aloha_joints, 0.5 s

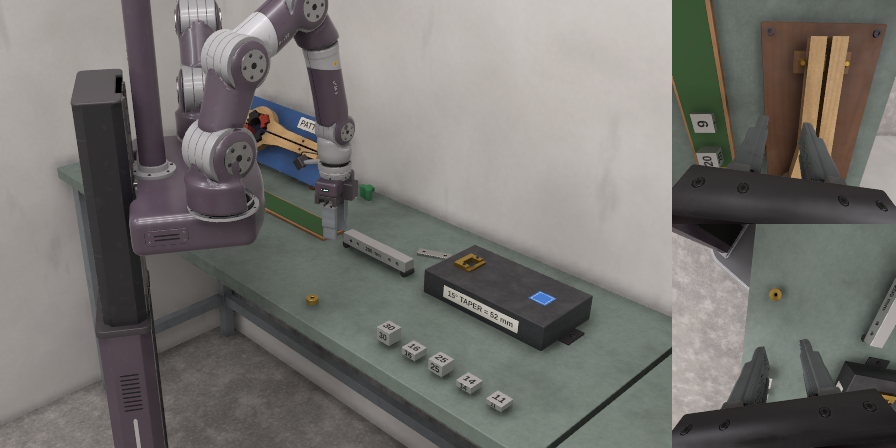R joints -31 17 33 118 -1 13 70, 300 -42 193, 0 -1 -100, 61 79 -1, 38. L joints 87 38 36 95 -2 11 25, 76 534 98, -1 -1 -100, -94 -35 1, 38. Torso joints 871. Base. Camera -35 -1544 961, 20 88 -44, 98 -22 0
[1.520, 0.656, 0.630, 1.662, -0.035, 0.198, 0.439, 0.40, -0.547, 0.291, 0.573, 2.059, -0.018, 0.223, 1.220, 0.40, 0.871, 0.000, 0.000, 0.000]

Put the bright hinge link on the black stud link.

[1.061, 0.542, 0.723, 1.857, 0.002, 0.026, 0.255, 0.40, -0.547, 0.293, 0.556, 2.070, -0.013, 0.226, 1.214, 0.40, 0.868, 0.000, 0.000, 0.000]
